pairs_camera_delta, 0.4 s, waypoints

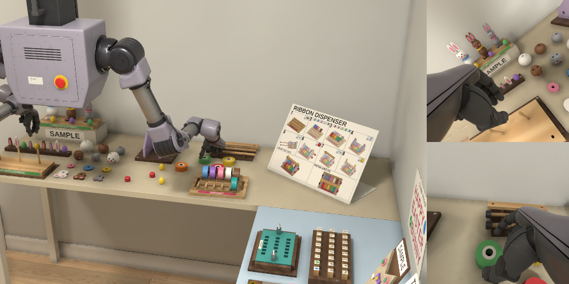R -28 49 2391, -35 74 57, 58 -31 75, 42, tips 15 8 124, 24 85 126, 5 43 74, -11 40 66, -27 38 59. L -758 -43 2279, 0 92 40, -21 39 -90, 20, tips 15 -30 125, 22 -65 126, 5 -64 125, -11 -40 67, -27 -37 59. Base. Camera 1849, 0 -92 -40

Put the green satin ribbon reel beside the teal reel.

R: position x=+0 y=+27 z=+11 rotation rx=-0.1 ry=+0.1 rz=-0.1 grip=-1 thumb thumb_x=+0 thumb_y=+0 thumb_z=+0 index index_x=+0 index_y=+1 index_z=+0 middle middle_x=+0 middle_y=+0 middle_z=+0 ring ring_x=+0 ring_y=+0 ring_z=+0 little little_x=-1 little_y=+0 little_z=+0 | L: position x=+0 y=+0 z=+0 grip=+1 thumb thumb_x=+0 thumb_y=+0 thumb_z=+0 index index_x=+0 index_y=+1 index_z=+0 middle middle_x=+0 middle_y=+0 middle_z=+0 ring ring_x=+0 ring_y=-1 ring_z=+0 little little_x=+0 little_y=+0 little_z=+0 | base forward=+0 left=+0 turn_left=+0.0
